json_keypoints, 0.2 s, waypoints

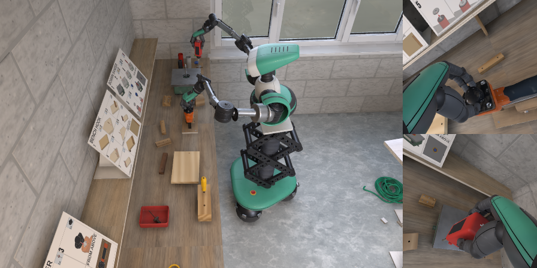R 459 -412 1214, 0 -1 -100, 95 -31 1, 35, tips 19 21 124, 21 72 126, 5 71 125, -12 67 121, -28 68 109. L 538 -41 989, 1 -2 -100, -99 -14 -1, 29, tips 15 -25 124, 24 -69 125, 6 -68 125, -10 -43 56, -22 -42 51. Base. Camera 472 1571 2256, -1 -73 -69, -100 3 -3
{"right": {"points": [458.7, -411.3, 1333.9, 432.9, -403.5, 1213.8, 485.6, -420.7, 1214.1], "thumb": [18.5, 21.0, 124.3], "index": [20.9, 71.8, 125.6], "middle": [4.5, 71.0, 124.9], "ring": [-12.3, 67.5, 121.1], "little": [-28.0, 68.3, 109.1]}, "left": {"points": [536.6, -38.4, 1109.2, 514.1, -44.0, 989.0, 562.1, -37.0, 989.5], "thumb": [14.9, -25.0, 124.4], "index": [24.2, -69.2, 125.2], "middle": [5.7, -67.8, 125.3], "ring": [-10.0, -43.2, 55.9], "little": [-21.9, -42.0, 51.0]}, "base": [0.0, 0.0, 0.000]}

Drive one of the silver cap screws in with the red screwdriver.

{"right": {"points": [458.4, -411.1, 1335.0, 439.6, -405.7, 1214.9, 478.2, -418.3, 1215.2], "thumb": [20.1, 61.9, 108.3], "index": [20.0, 48.3, 118.4], "middle": [4.3, 58.1, 120.0], "ring": [-11.8, 62.2, 119.4], "little": [-27.9, 68.2, 109.1]}, "left": {"points": [535.9, -38.6, 1105.8, 520.7, -43.2, 985.6, 554.0, -38.4, 986.0], "thumb": [15.8, -40.5, 120.4], "index": [23.3, -63.0, 123.6], "middle": [5.6, -59.7, 122.8], "ring": [-10.2, -43.1, 55.7], "little": [-21.5, -42.0, 50.9]}, "base": [0.0, 0.1, 0.000]}
